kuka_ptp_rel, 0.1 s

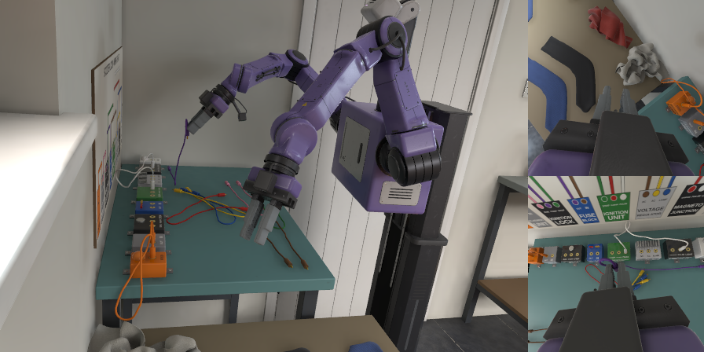R joints 135 41 57 109 -77 -62 73, 593 -129 1059, 65 15 -75, 23 -97 0, 10. L joints 163 -15 -27 123 16 -21 28, 466 445 993, 34 42 -84, 77 -64 -1, 20. Torso joints 684. Base. Camera 589 1173 1349, -17 -94 -31, -98 14 11

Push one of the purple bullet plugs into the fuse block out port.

R: PTP_REL {A1 -1.93, A2 -1.84, A3 0.05, A4 -1.61, A5 -1.53, A6 2.31, A7 -0.97}
R: GRIP(0.3)
